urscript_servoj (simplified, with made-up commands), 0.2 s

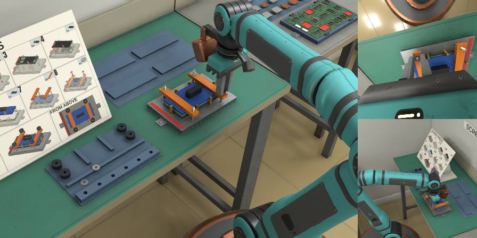R joints 10 -29 128 0 81 -18, 356 -52 63, 0 0 -100, -14 99 0, 17. Camera -451 742 984, 57 -46 -68, -58 -81 6
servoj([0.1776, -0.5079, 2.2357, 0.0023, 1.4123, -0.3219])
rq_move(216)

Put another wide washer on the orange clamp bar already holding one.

servoj([0.1771, -0.5059, 2.2459, 0.0023, 1.4002, -0.3213])
rq_move(227)
